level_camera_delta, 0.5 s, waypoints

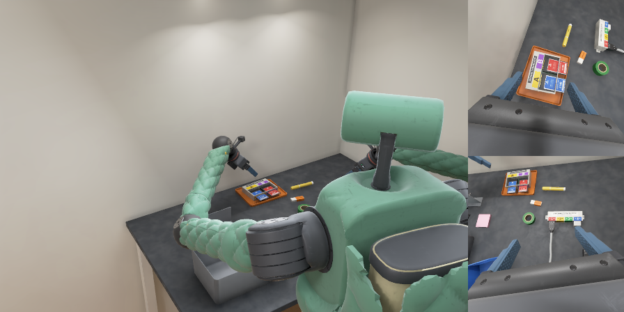R 478 923 1596, -45 77 46, 72 0 69, 110. L 50 998 1774, 55 76 36, 54 1 -84, 90. Base. Camera 1150, -1 46 89, 100 2 0

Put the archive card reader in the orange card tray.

done
